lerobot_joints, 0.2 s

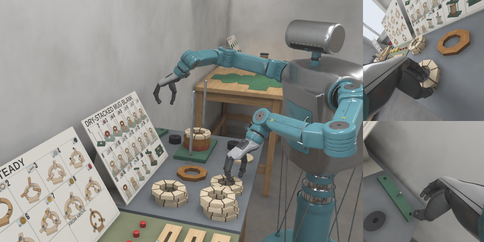R joints 113 45 -96 86 -116 78 -111, 656 -300 173, 0 0 -100, 91 -42 0, 41, tips 15 19 125, 21 75 125, 4 75 125. L joints 87 52 -88 124 40 -88 93, 514 224 40, 0 -1 -100, -94 -33 0, 31, tips 15 -23 124, 21 -69 126, 5 -70 126. Torso joints 214. Base. Camera 1036 1387 652, -25 -92 -31, -97 25 4
{"right_j1.pos": 113.3, "right_j2.pos": 44.7, "right_j3.pos": -96.1, "right_j4.pos": 86.1, "right_j5.pos": -116.5, "right_j6.pos": 77.7, "right_j7.pos": -110.6, "right_grip.pos": 43, "right_thumb_x.pos": 14.9, "right_thumb_y.pos": 18.7, "right_thumb_z.pos": 124.6, "right_index_x.pos": 21.4, "right_index_y.pos": 75.2, "right_index_z.pos": 125.4, "right_middle_x.pos": 4.0, "right_middle_y.pos": 75.0, "right_middle_z.pos": 125.1, "left_j1.pos": 87.2, "left_j2.pos": 51.9, "left_j3.pos": -88.1, "left_j4.pos": 123.5, "left_j5.pos": 39.9, "left_j6.pos": -88.0, "left_j7.pos": 93.2, "left_grip.pos": 33, "left_thumb_x.pos": 15.2, "left_thumb_y.pos": -23.3, "left_thumb_z.pos": 124.1, "left_index_x.pos": 21.4, "left_index_y.pos": -69.5, "left_index_z.pos": 125.5, "left_middle_x.pos": 4.6, "left_middle_y.pos": -69.9, "left_middle_z.pos": 125.6, "t1.pos": 213.6, "forward.pos": 0.0, "left.pos": 0.0, "turn_left.pos": 0.0}

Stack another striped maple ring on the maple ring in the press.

{"right_j1.pos": 113.3, "right_j2.pos": 44.7, "right_j3.pos": -96.1, "right_j4.pos": 86.1, "right_j5.pos": -116.5, "right_j6.pos": 77.7, "right_j7.pos": -110.7, "right_grip.pos": 43, "right_thumb_x.pos": 15.0, "right_thumb_y.pos": 18.7, "right_thumb_z.pos": 124.7, "right_index_x.pos": 21.4, "right_index_y.pos": 74.9, "right_index_z.pos": 125.4, "right_middle_x.pos": 4.0, "right_middle_y.pos": 75.1, "right_middle_z.pos": 125.0, "left_j1.pos": 86.0, "left_j2.pos": 51.7, "left_j3.pos": -88.7, "left_j4.pos": 123.0, "left_j5.pos": 38.3, "left_j6.pos": -87.1, "left_j7.pos": 93.7, "left_grip.pos": 6, "left_thumb_x.pos": 15.2, "left_thumb_y.pos": -33.3, "left_thumb_z.pos": 124.1, "left_index_x.pos": 21.4, "left_index_y.pos": -63.5, "left_index_z.pos": 125.5, "left_middle_x.pos": 4.6, "left_middle_y.pos": -63.9, "left_middle_z.pos": 125.6, "t1.pos": 213.6, "forward.pos": -0.1, "left.pos": 0.0, "turn_left.pos": 0.0}
